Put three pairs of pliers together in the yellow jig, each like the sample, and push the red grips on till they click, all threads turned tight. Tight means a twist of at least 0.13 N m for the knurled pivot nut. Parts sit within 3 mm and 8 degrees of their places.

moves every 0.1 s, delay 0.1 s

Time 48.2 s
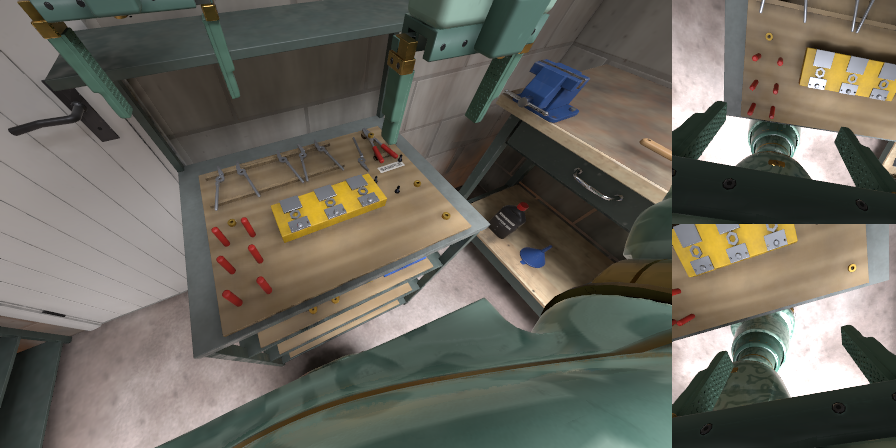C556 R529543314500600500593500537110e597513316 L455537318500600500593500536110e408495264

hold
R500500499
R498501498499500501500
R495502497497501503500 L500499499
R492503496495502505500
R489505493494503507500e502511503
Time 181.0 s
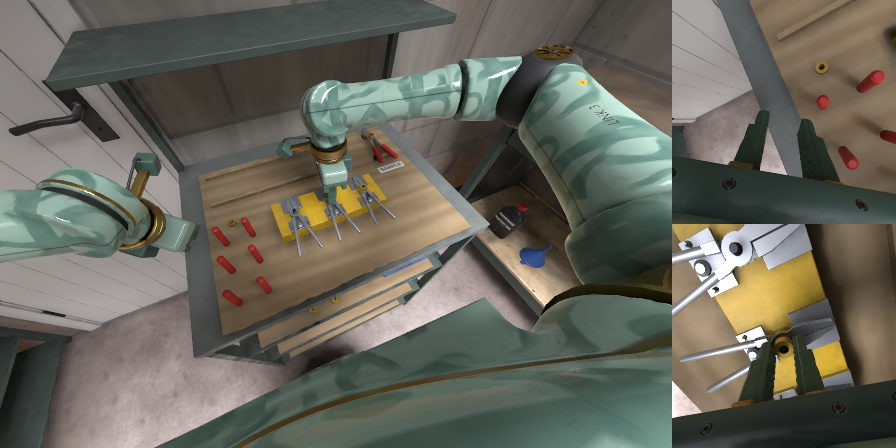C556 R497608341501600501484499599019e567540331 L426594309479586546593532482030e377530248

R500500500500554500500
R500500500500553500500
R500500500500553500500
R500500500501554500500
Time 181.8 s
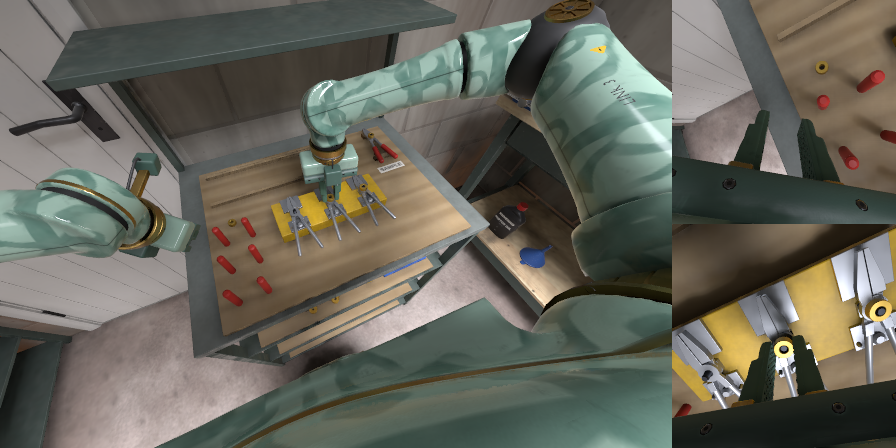C556 R497608340501600500599499516019e565530331 L426594309479586546593532482030e377530248

R500500500501554500500
R501500500500550500500
R501500500500532500500
hold
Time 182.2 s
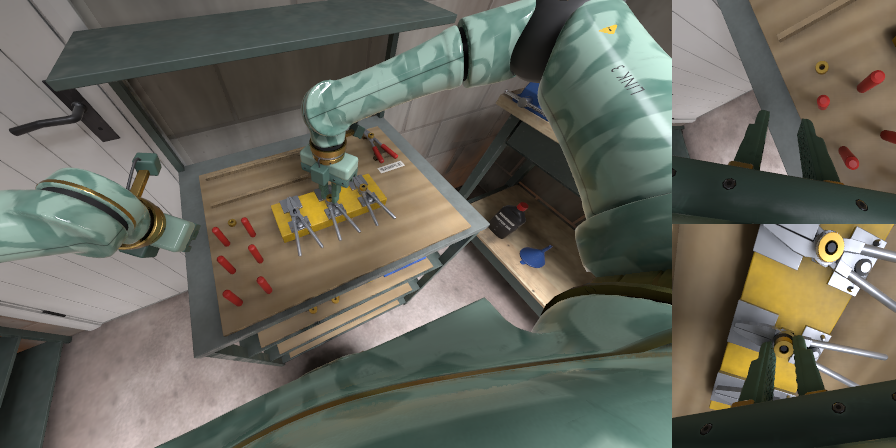C556 R497608340501600499584499446019e563524330 L426594309479586546593532482030e377530248

hold
hold
R500500500500500500510
hold
hold
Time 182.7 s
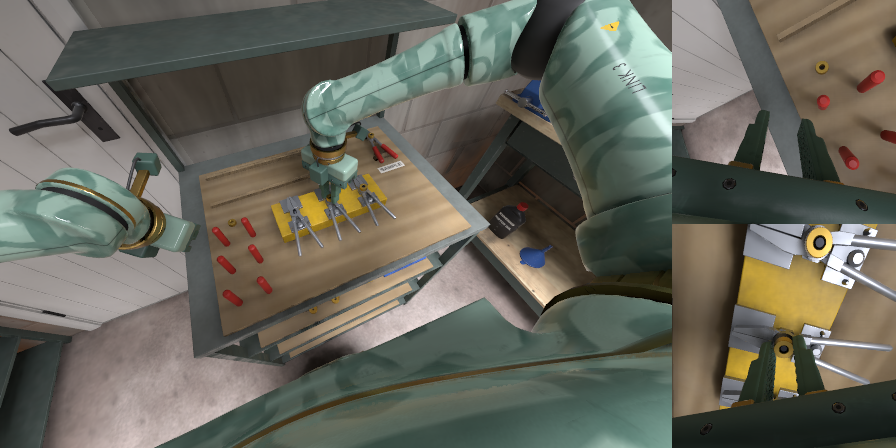C556 R497608340501600500582499442027e563523330 L426594309479586546593532482030e377530248

hold
R500499500500488500500
R500499500500467500500
R501500500500452500500
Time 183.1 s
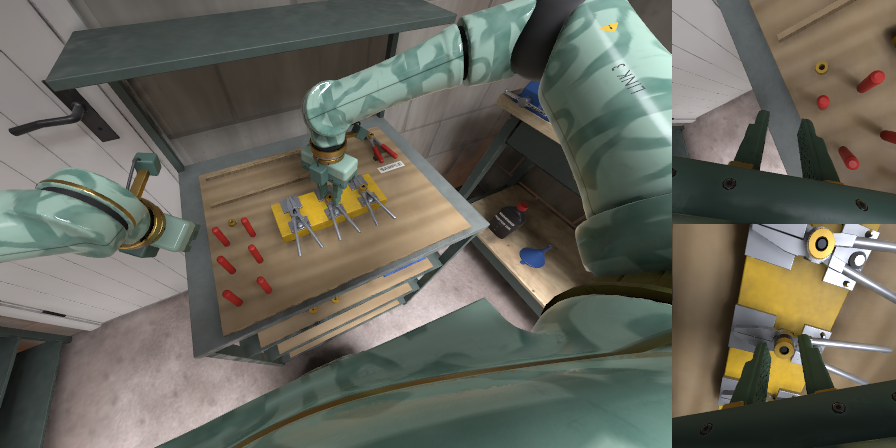C556 R497608341501600500585499447029e563524330 L426594309479586546593532482030e377530248

R501500499500447500500
R500500499500447500500
R500500499500447500500
R500500500500446500500
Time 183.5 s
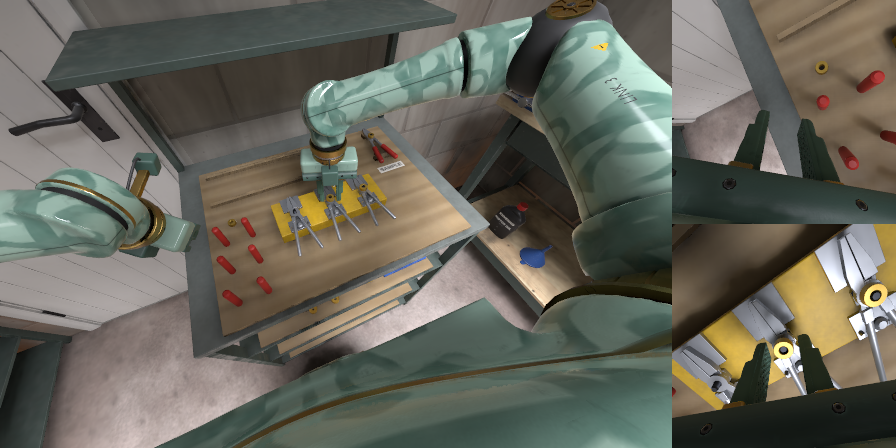C556 R497608340501600500598499518029e565530331 L426594309479586546593532482030e377530248

R500500500500446500500
R500499500500447500500
R500499499500447500500
R500500499500446500500
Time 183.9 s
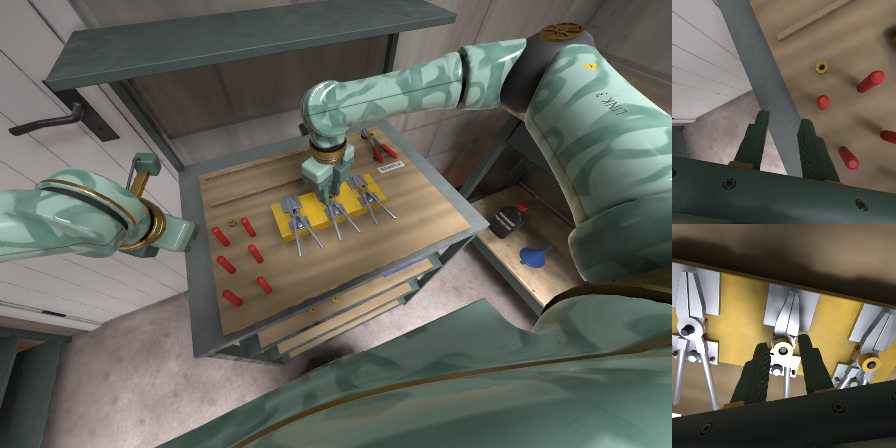C556 R497608341501600500557499582029e566535331 L426594309479586546593532482030e377530248

R501500499500446500500
R501500500500447500500
R500499500500447500500
R500500499500447500500
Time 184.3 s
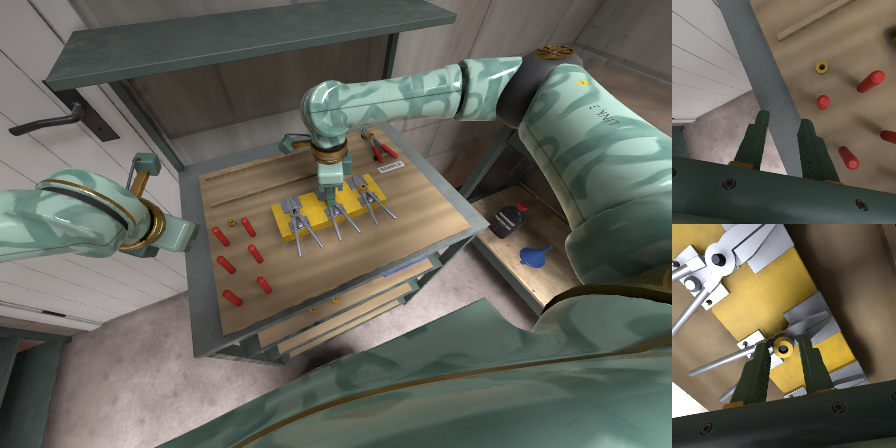C556 R497608341501600501482500598029e568540331 L426594309479586546593532482030e377530248

R500500499500446500500
R500500500500446500500
R500499500500447500500
R500499499500447500500
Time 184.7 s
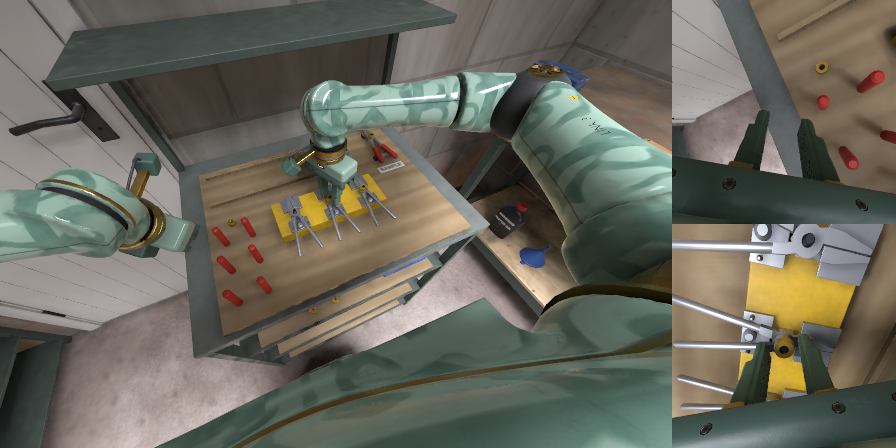C556 R497608341501600500418500557029e568545331 L426594309479586546593532482030e377530248

R500499499500446500500e501508499
R500500500500446500500
R500500500500447500500
R500500499500447501500
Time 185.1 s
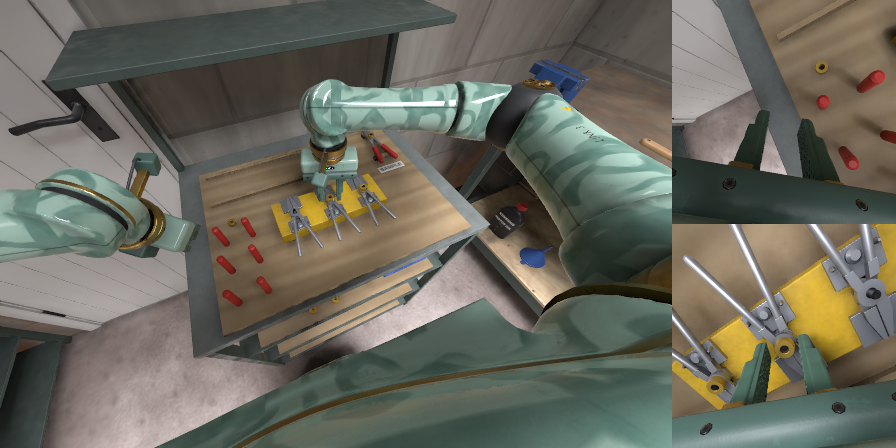C556 R497608341501600500402501482029e568549330 L426594309479586546593532482030e377530248

R500499499500446501500
R500500500500458500500
R500500499500479500500
hold
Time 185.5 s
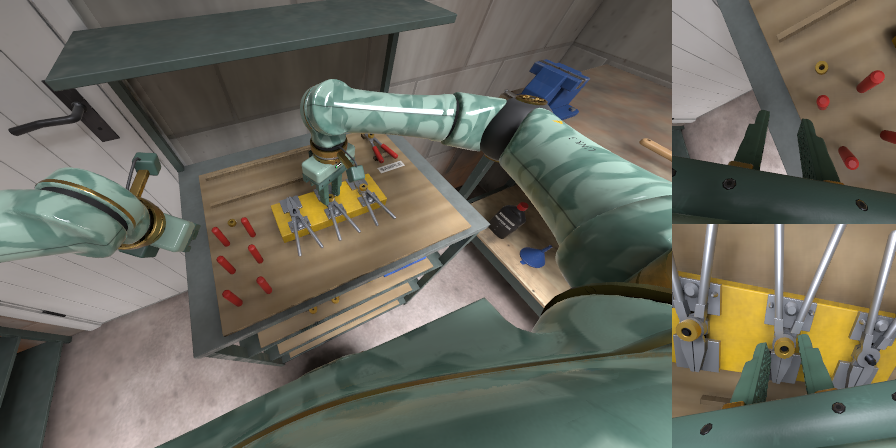C556 R497608341500600500438500421029e568554329 L426594309479586546593532482030e377530248

hold
R500500500500501500482
hold
hold
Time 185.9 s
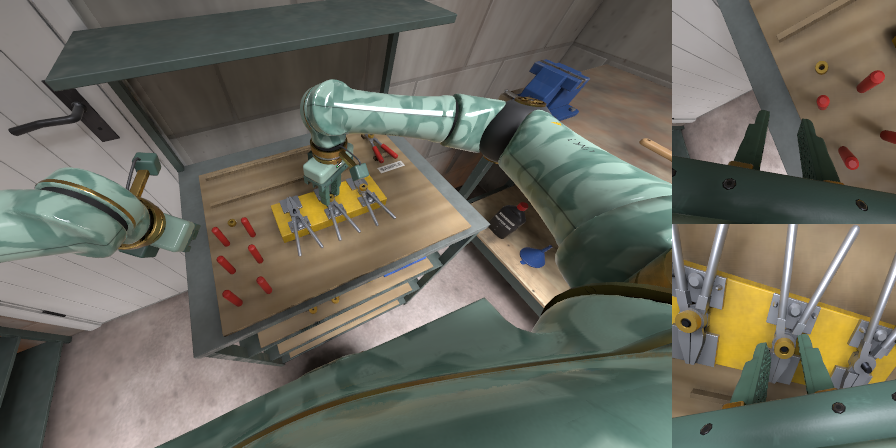C556 R497608341500600500442500418028e568554329 L426594309479586546593532482030e377530248

hold
R500500499500511500500
R500500499500532500500
R500500499500548500500
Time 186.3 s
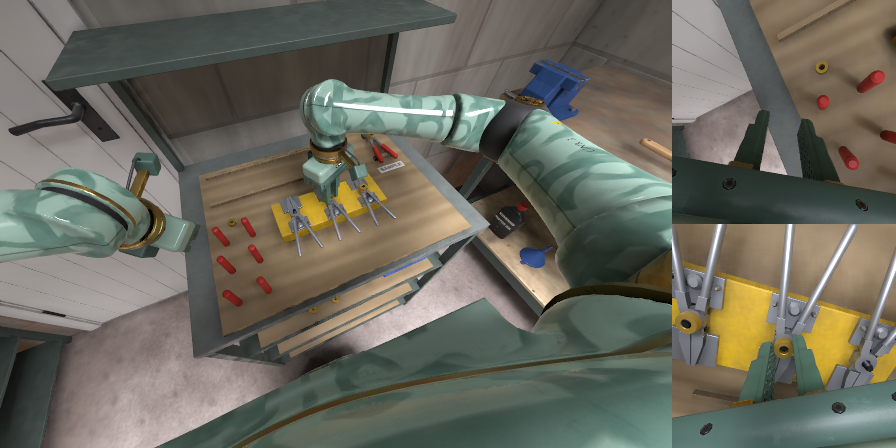C556 R497608341500600500437500422019e568554329 L426594309479586546593532482030e377530248

R500500499500553500500
R500500500500554500500
R500500500500554500500
R500500500500553500500
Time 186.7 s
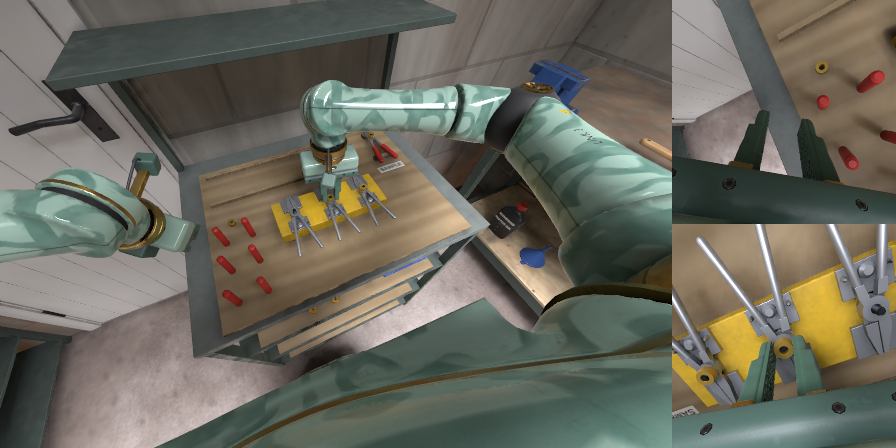C556 R497608341500600500401500484019e568549330 L426594309479586546593532482030e377530248

R500500500501553500500
R500500500501554500500
R500500500500554500500
R500500500500553500500
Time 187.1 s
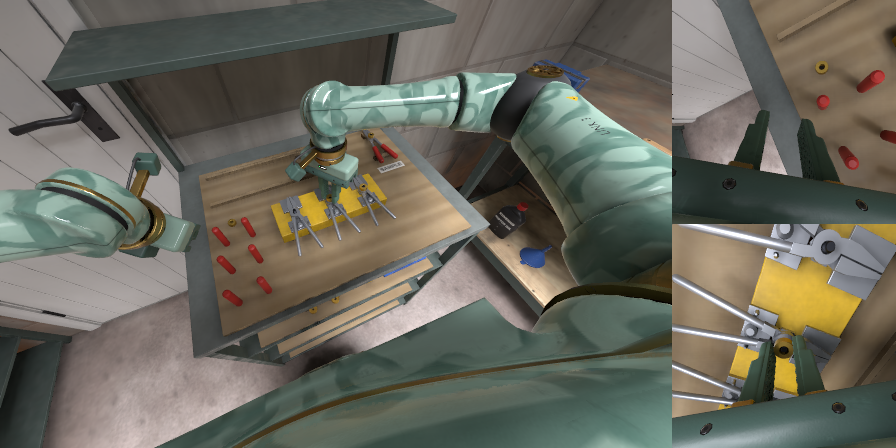C556 R497608341501600501419500559019e568544331 L426594309479586546593532482030e377530248

R500500500500553500500
R500500500500554500500
R500500500500554500500
R501500500501554500500
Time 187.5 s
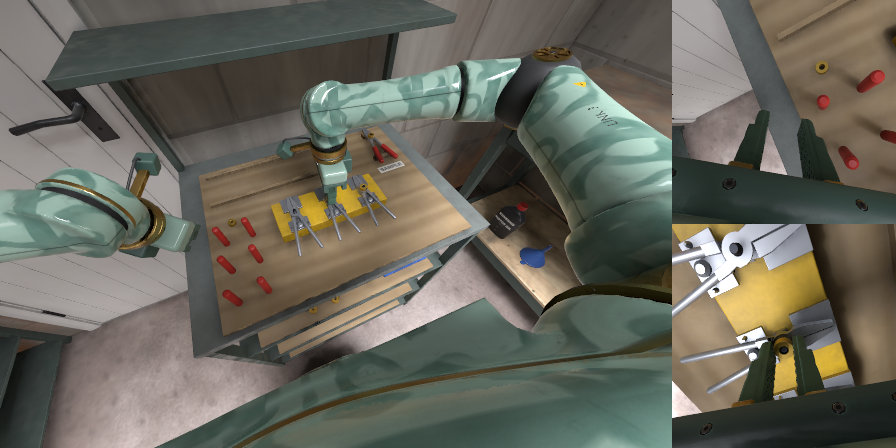C556 R497608340501600500484500599019e567540331 L426594309479586546593532482030e377530248

R501500500501553500500
R501500500500553500500
R500500500500554500500
R500500500500554500500
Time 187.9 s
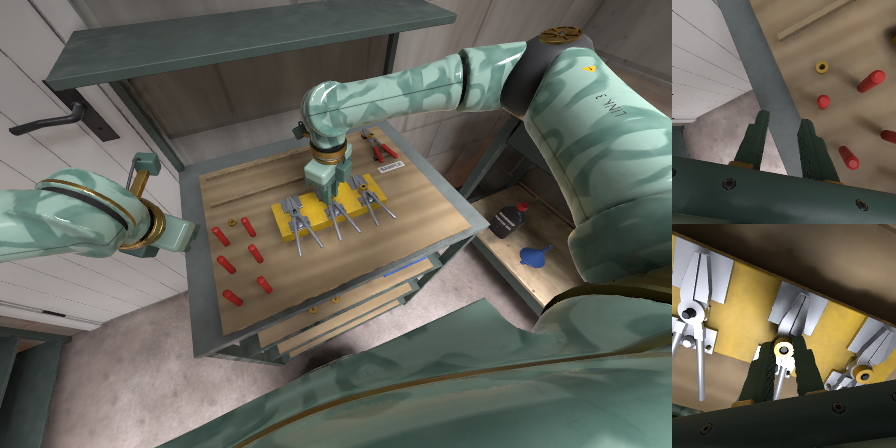C556 R497608340501600500558499581019e567535331 L426594309479586546593532482030e377530248

R501500500500553500500
R501500500500553500500
R501500500500554499500
R501500500500554499500
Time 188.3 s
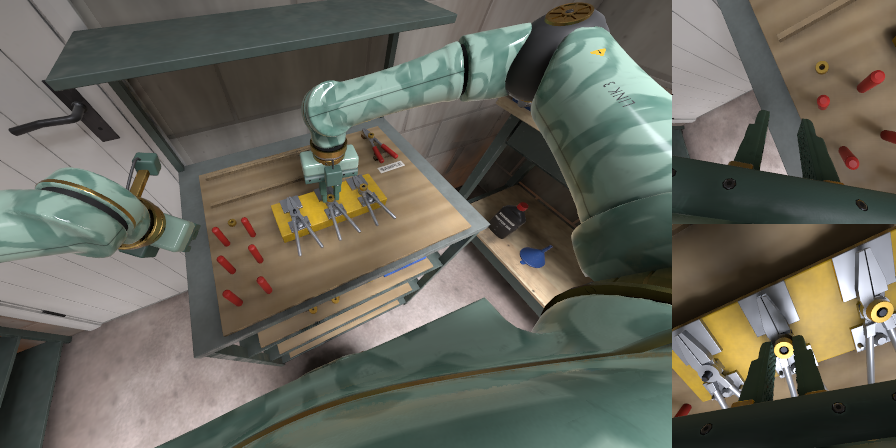C556 R497608340500600500599500516019e565530331 L426594309479586546593532482030e377530248

R501500500501554500500
R501500500501542500500
R501500500500521500500
hold
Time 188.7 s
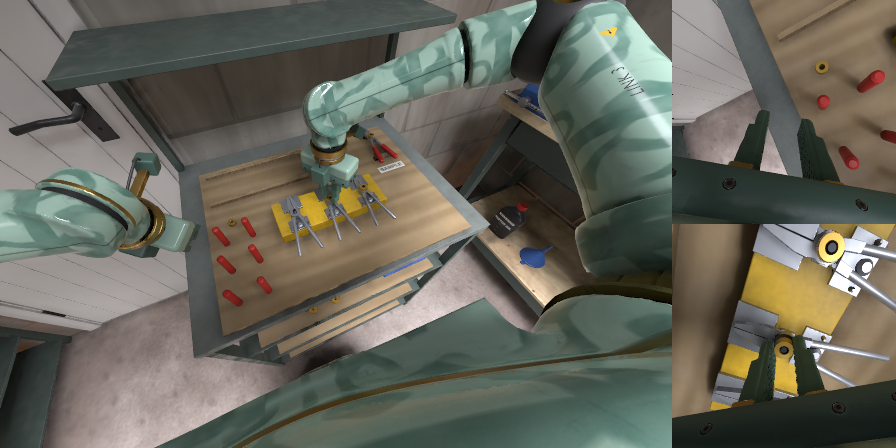C556 R497608340500600500584500446019e563524331 L426594309479586546593532482030e377530248

hold
R501500500500499499510
hold
R500500500500500500500
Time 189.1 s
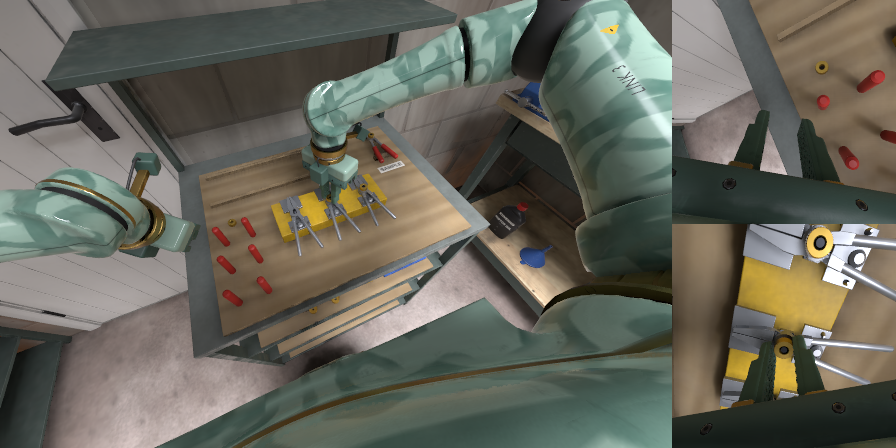C556 R497608341501600500582499442023e563524330 L426594309479586546593532482030e377530248

hold
R500499499500497500500
R500499499500478500500
R500499499500458500500
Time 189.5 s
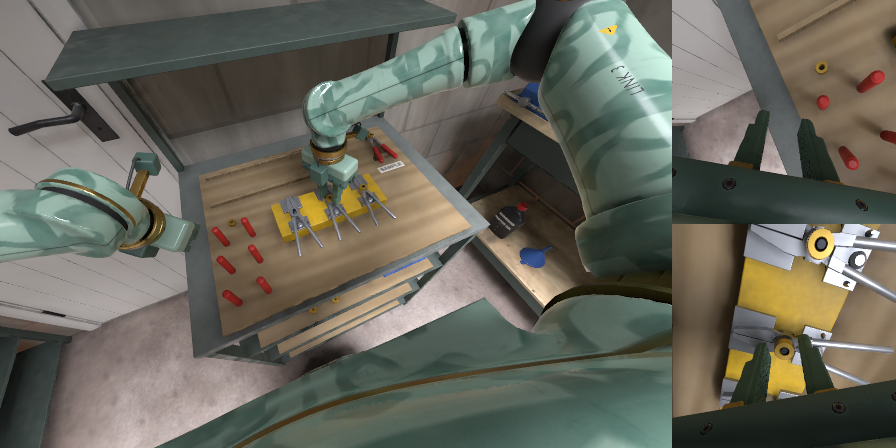C556 R497608341501600500583499444029e563524330 L426594309479586546593532482030e377530248

R500499500500448500500
R500500500500447500500
R500500500500447500500
R501500500500446500500
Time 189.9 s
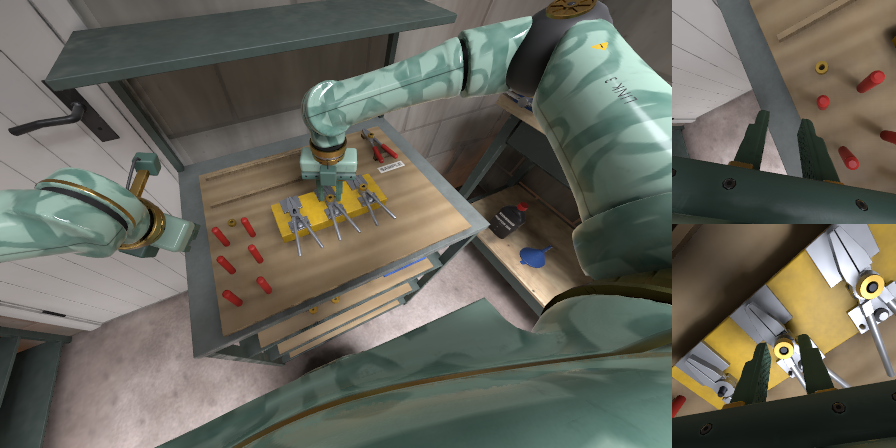C556 R497608340501600500600499508029e565529331 L426594309479586546593532482030e377530248

R501500499500446500500
R500500499500447500500
R500499499500447500500
R500499500500446500500
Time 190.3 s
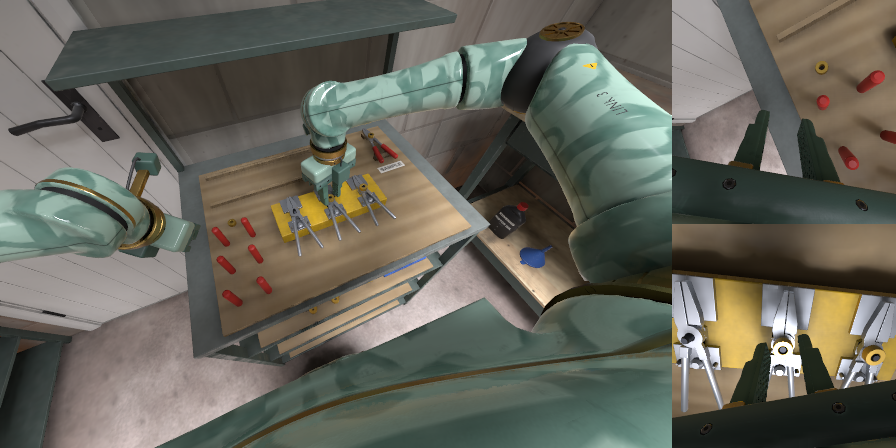C556 R497608340501600500565499576029e566535331 L426594309479586546593532482030e377530248

R500500500500446500500
R500500500500447500500e502508500
R500500499500447500500
R500499499500446500500
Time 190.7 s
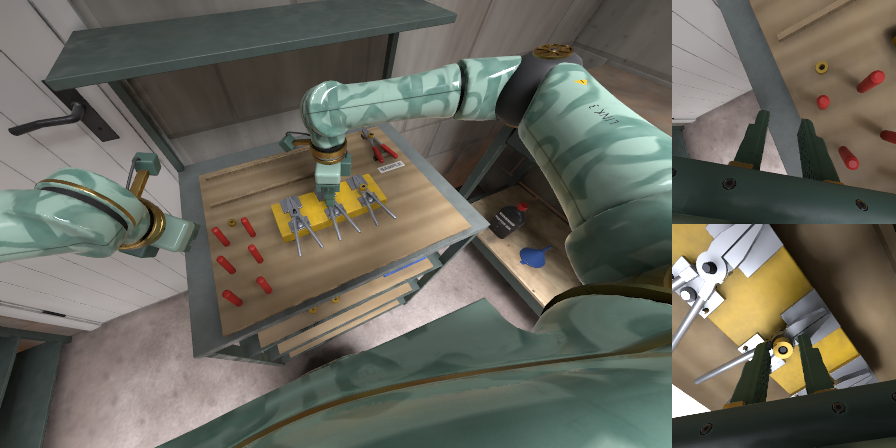C556 R497608341501600500492500600029e567539331 L426594309479586546593532482030e377530248

R500499499500446500500
R501500500500447500500
R500500500500447500500
R500500499500447500500
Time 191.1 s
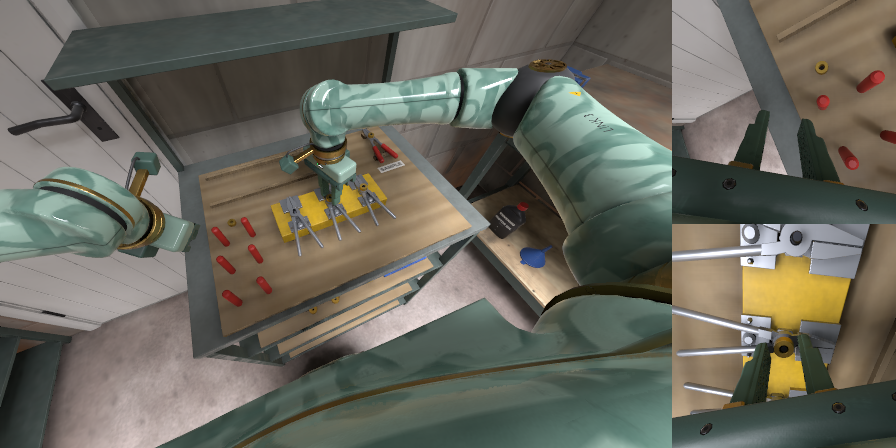C556 R497608340501600500424500565029e568544331 L426594309479586546593532482030e377530248

R500499499500446500500
R500499500500446501500
R500500500500447501500
R500500499500447500500
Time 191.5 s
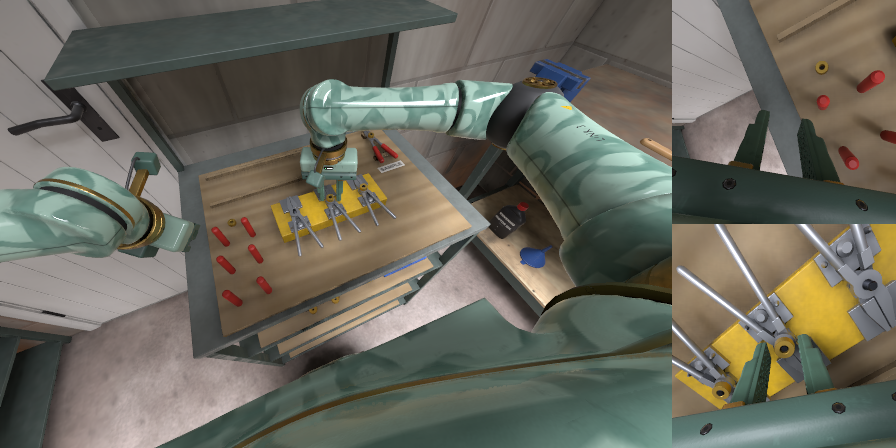C556 R497608340500600500400500491029e569549330 L426594309479586546593532482030e377530248

R500500499500446500500
R500500499500450500500
R500500500500468500500
R500499500
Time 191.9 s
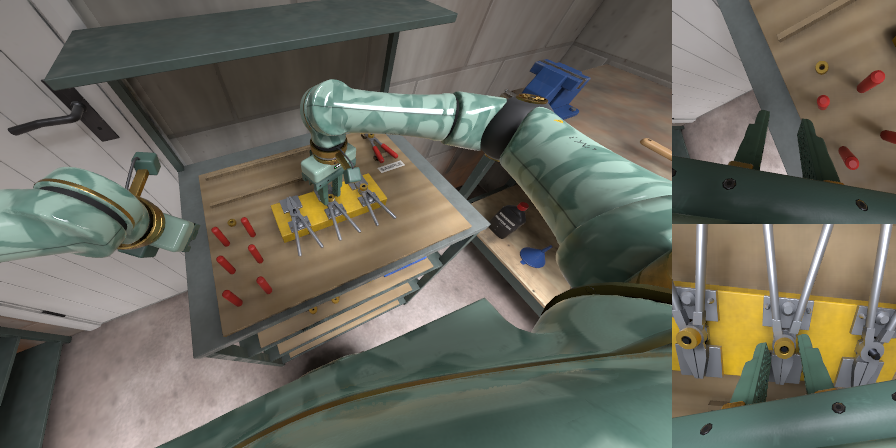C556 R497608340501600500434500425029e568554329 L426594309479586546593532482030e377530248

hold
R501499499501500500482
hold
hold
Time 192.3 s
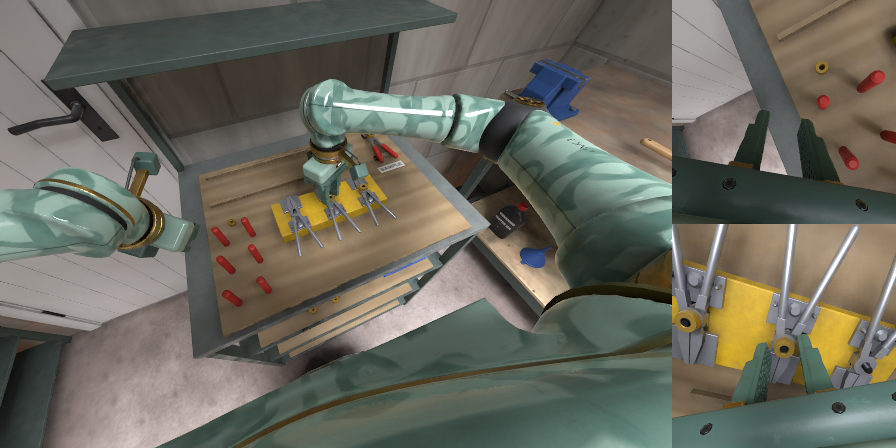C556 R497608340501600500443501418019e568554329 L426594309479586546593532482030e377530248

R500500500
R500500500499504500500
R500500500500522500500
R500500500500542500500
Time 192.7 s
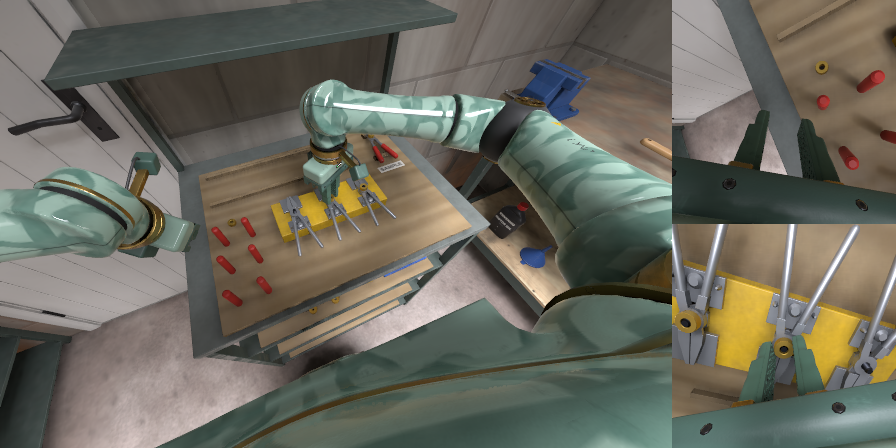C556 R497608340501600500441500419019e568554329 L426594309479586546593532482030e377530248

R501500500501552500500
R501500500500553500500
R500500500500553500500
R500500500500554500500
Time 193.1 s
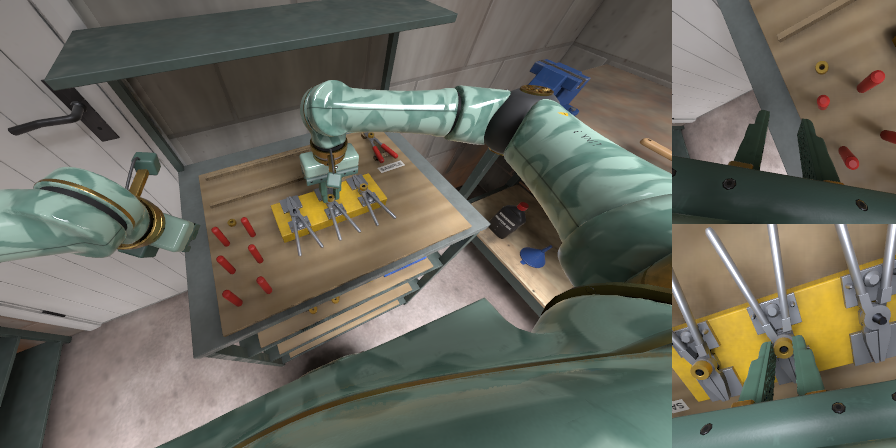C556 R497608340500600500403500474019e569550330 L426594309479586546593532482030e377530248

R500500500501554500500
R501500500500554500500
R501500500500553500500
R501500500500553499500
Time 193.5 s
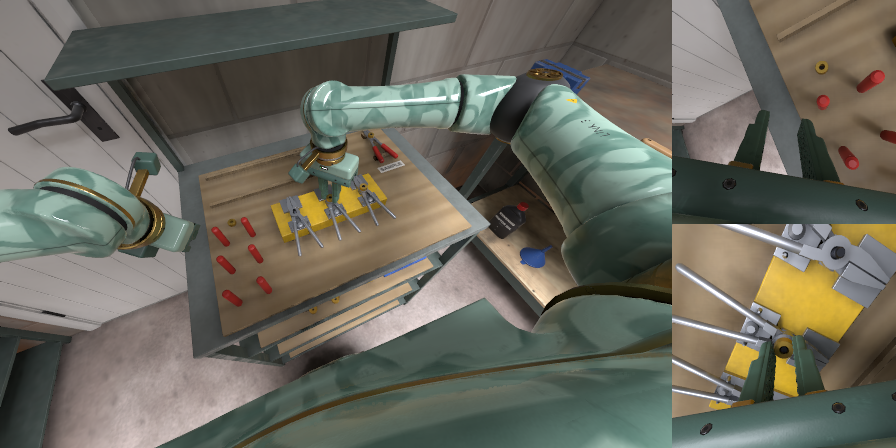C556 R497608340500600501414500551019e569545331 L426594309479586546593532482030e377530248

R500500500500554499500
R500500500500554500500
R500500500500553500500
R501500500500553500500
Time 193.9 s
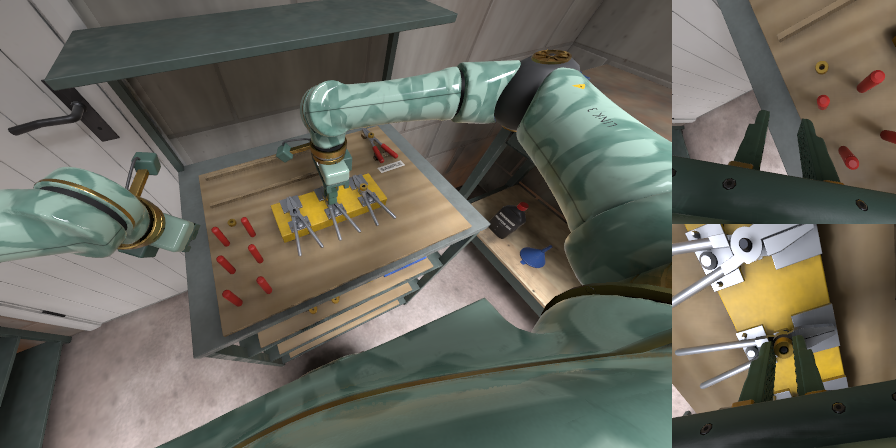C556 R497608340501600501475500597019e568540331 L426594309479586546593532482030e377530248

R501500500500554500500
R501500500501554500500
R500500500500554500500
R500500500500553500500
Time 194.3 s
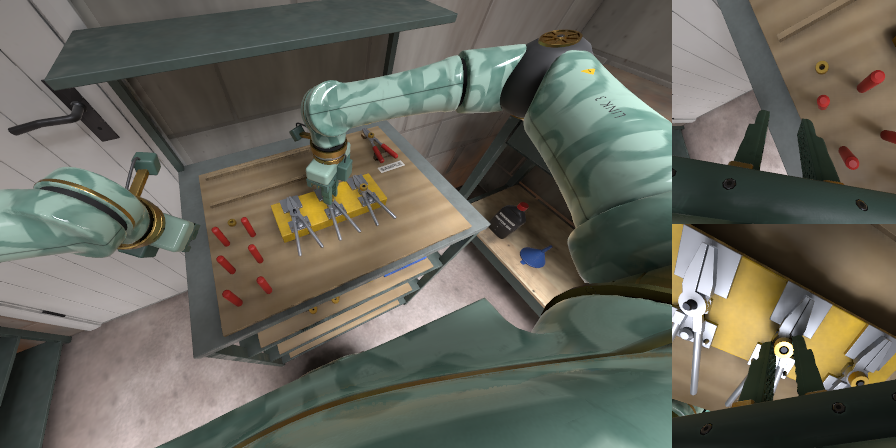C556 R497608340501600500551499586019e567535331 L426594309479586546593532482030e377530248

R500500500500553500500
R501500500500554500500
R501500500500554500500
R500500500500553499500
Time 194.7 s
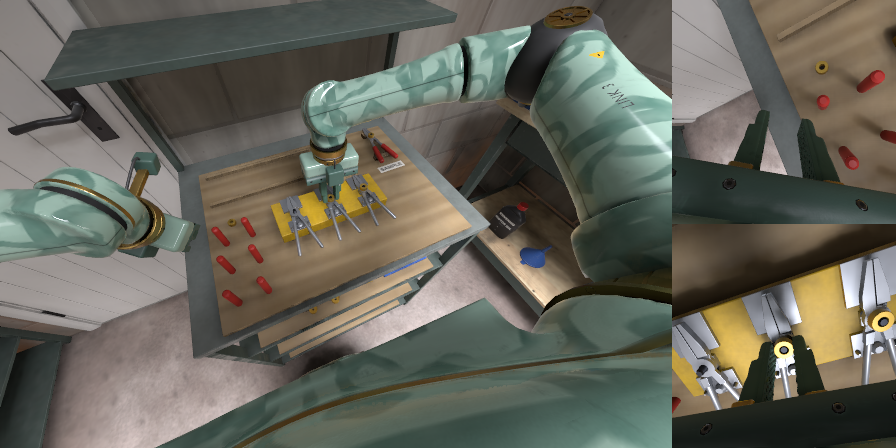C556 R497608340501600500597500525019e565530331 L426594309479586546593532482030e377530248

R500500500500553499500
R500500500501550500500
R501500500501532500500
R501500500500512500500
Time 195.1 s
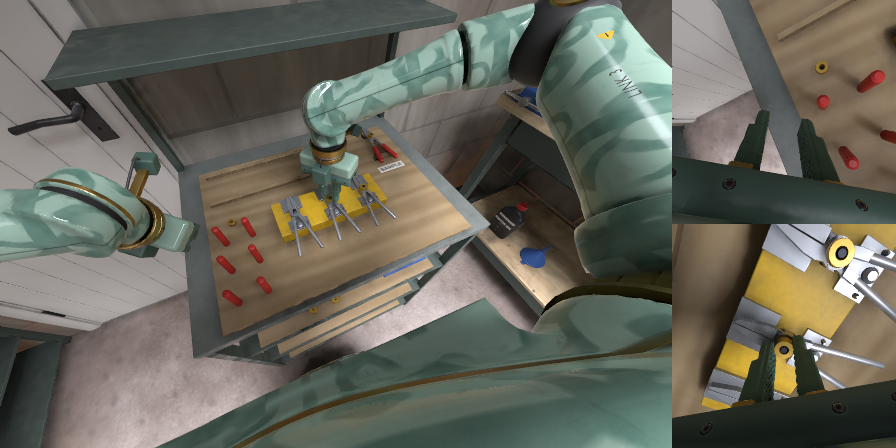C556 R497608340501600500587499451019e563525331 L426594309479586546593532482030e377530248

hold
hold
R500500500500500500510
hold
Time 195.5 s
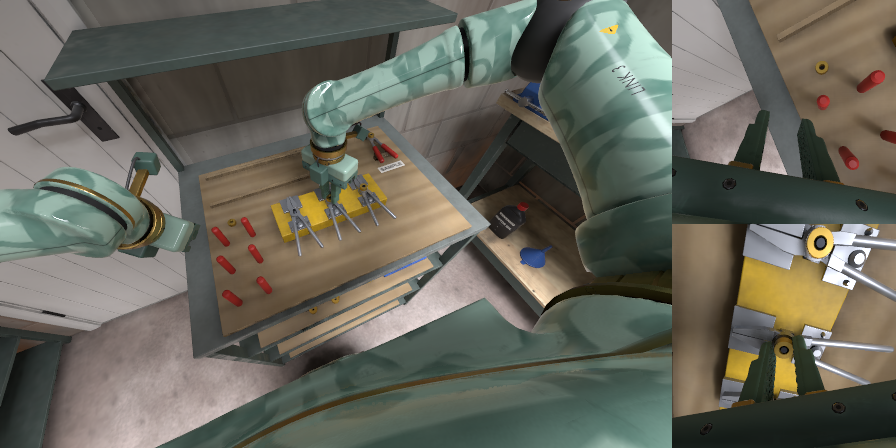C556 R497608340501600500582499442019e563524330 L426594309479586546593532482030e377530248

hold
hold
R500499499501488500500
R501499499501467500500
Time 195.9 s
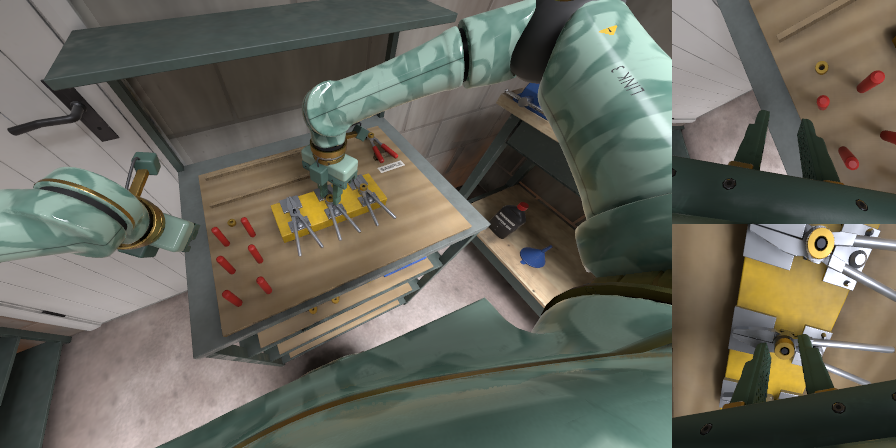C556 R497608340501600500582499442029e563524330 L426594309479586546593532482030e377530248

R501500499500452500500
R500500500500447500500
R500500500500447500500
R500499500500447500500
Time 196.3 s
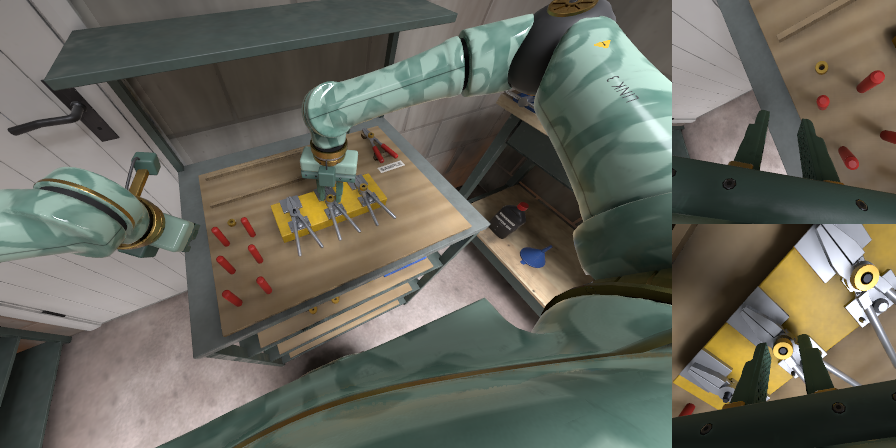C556 R497608340501600500600499499029e565529331 L426594309479586546593532482030e377530248

R500499499500446500500
R500500499500446500500
R500500499500447499500
R500500500500447499500
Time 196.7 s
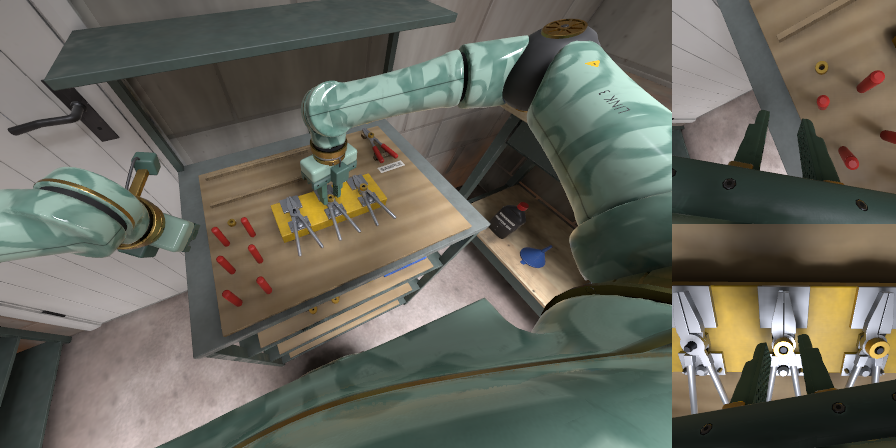C556 R497608340501600500572499570029e567534331 L426594309479586546593532482030e377530248

R500499500500446500500
R501500500500446500500
R501500499500447500500
R500500499500447500500e502508499
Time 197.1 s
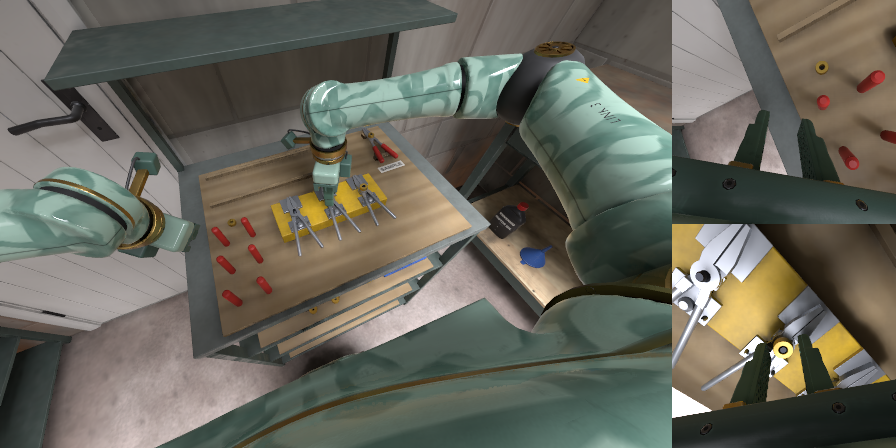C556 R497608340501600501501499600029e567539331 L426594309479586546593532482030e377530248

R500499500500446500500
R500499500500446500500
R500500499500447500500
R500500499500447500500
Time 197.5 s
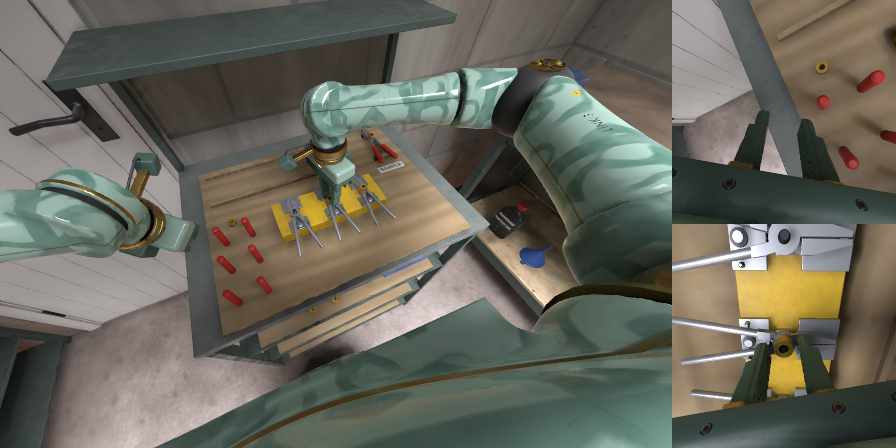C556 R497608341501600500430500572029e568544331 L426594309479586546593532482030e377530248

R500499500500446500500
R500499500500446500500
R500500499500447500500
R500500499500447501500
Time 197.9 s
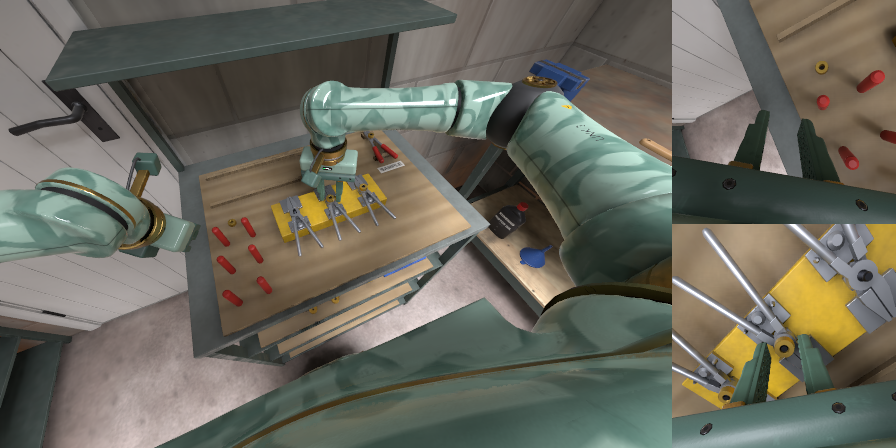C556 R497608341501600500400501501029e568549330 L426594309479586546593532482030e377530248

R500500499500446501500
R500500500500446500500
R500499500500458500500
R500499499500480500500
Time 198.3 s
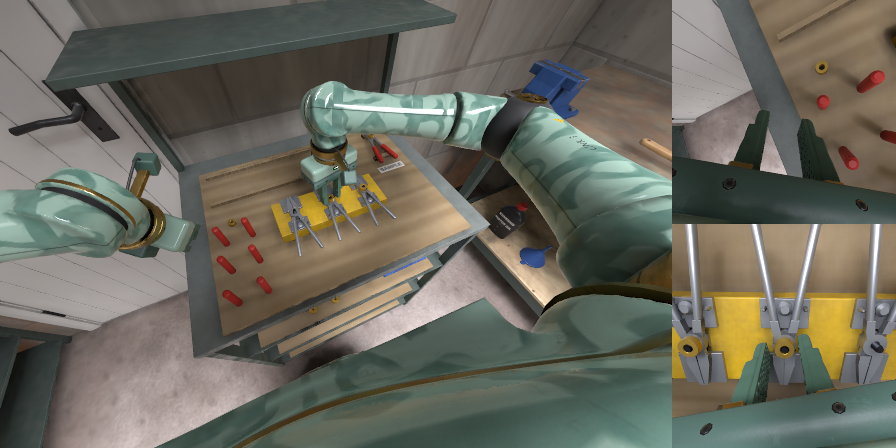C556 R497608341500600500429500430029e568554329 L426594309479586546593532482030e377530248

R501500499500495500500
hold
R500500500500500500482
hold
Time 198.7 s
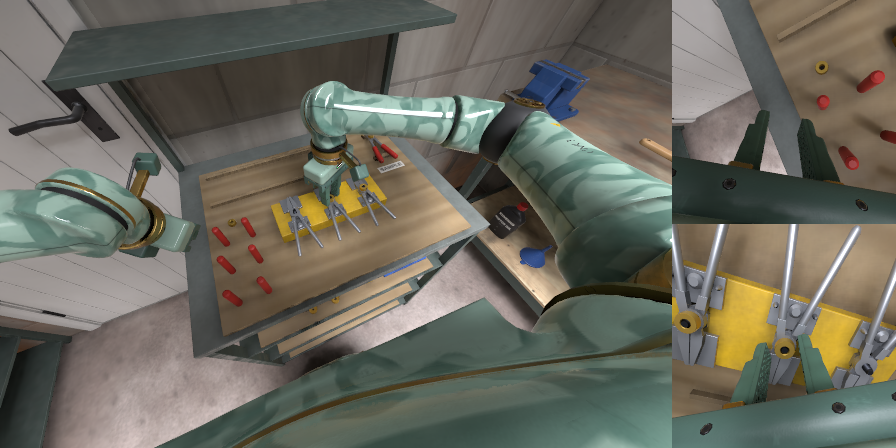C556 R497608341500600500443500418029e569555329 L426594309479586546593532482030e377530248

hold
hold
R500500500500512500500
R500500500500533500500
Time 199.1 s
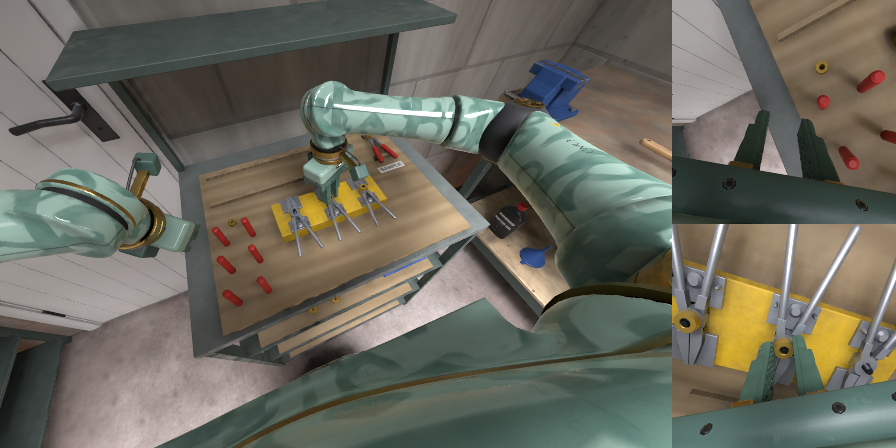C556 R497608341500600500443500418019e568555329 L426594309479586546593532482030e377530248

R500500500500548500500
R500500500501553500500
R500500500501554500500
R501500500500554500500
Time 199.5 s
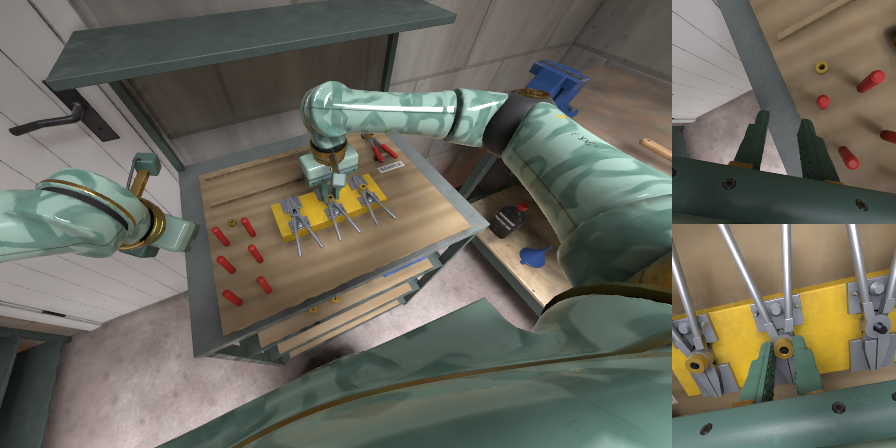C556 R497608341500600500406500465019e569551330 L426594309479586546593532482030e377530248

R501500500500553500500
R500500500500553500500
R500500500500554500500
R500500500500554500500
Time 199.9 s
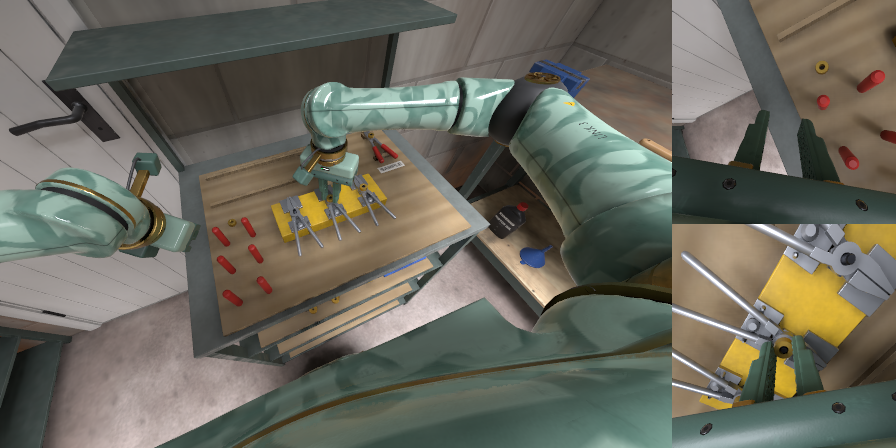C556 R497609341500600501409500542018e569546331 L426594309479586546593532482030e377530248

R500500500500553499500
R500500500500553499500
R500500500500554500500
R500500500501554500500
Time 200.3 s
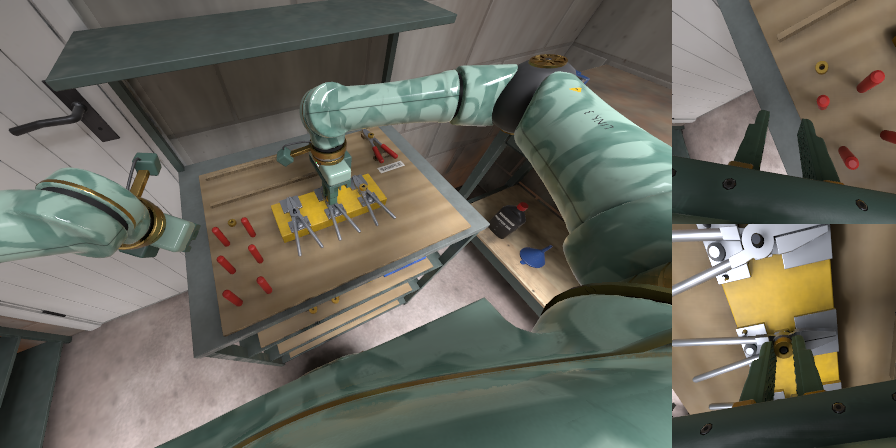C556 R497609341501600500465500594018e567541331 L426594309479586546593532482030e377530248

R500500500501554500500
R500500500500553500500
R501500500500553501500
R501500500501554500500
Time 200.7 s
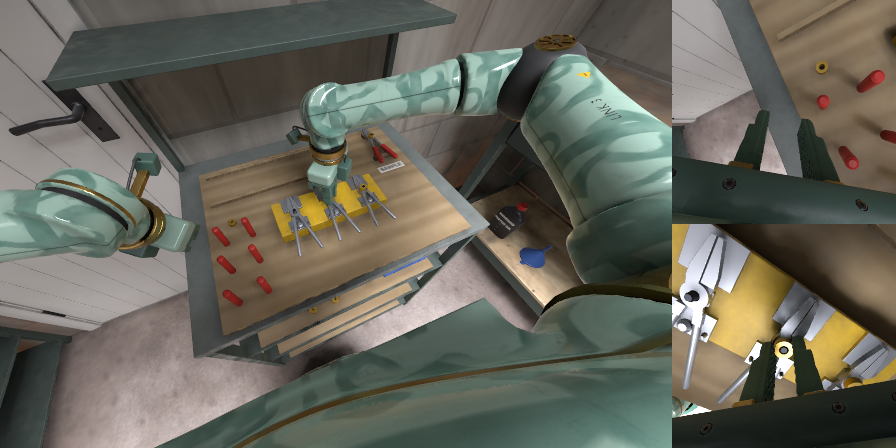C556 R497609341501600500542499591018e566537331 L426594309479586546593532482030e377530248

R500500500501554500500
R500500500500553500500
R500500500500553500500
R500500500500554500500
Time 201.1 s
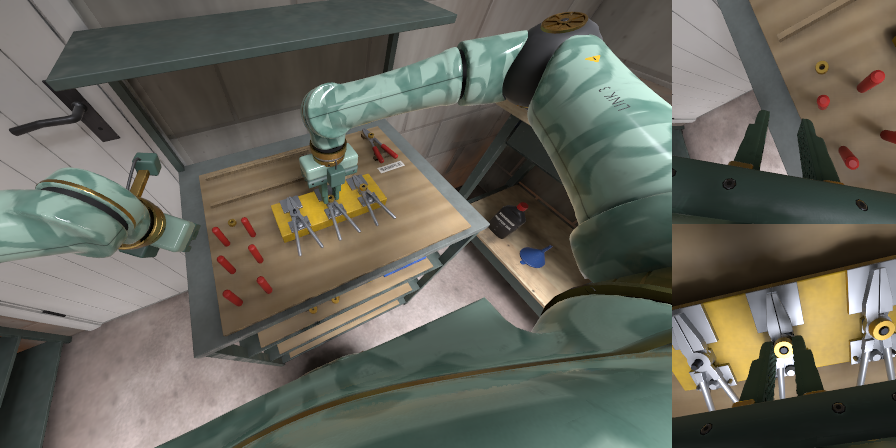C556 R497609340501600500594499535018e565532331 L426594309479586546593532482030e377530248

R501500500500554500500
R501500500500553500500
R501500500501542500500
R501500500501521499500
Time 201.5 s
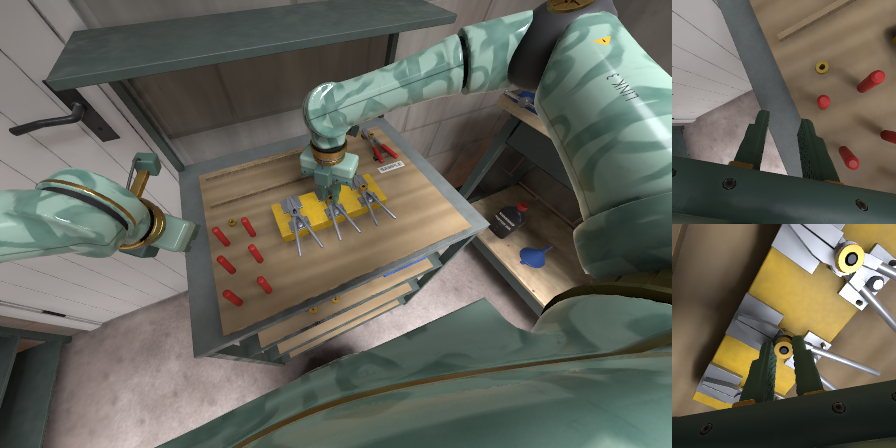C556 R497609340500600500591499458018e564526331 L426594309479586546593532482030e377530248

hold
R501500500500500500500
hold
hold
